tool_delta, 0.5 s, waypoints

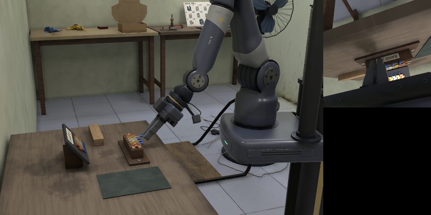R -45 449 1075, -66 72 -20, 29 0 -96, 4. Camera 490, 0 32 95, 100 0 0

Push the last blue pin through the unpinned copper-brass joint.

R489501510500500500498
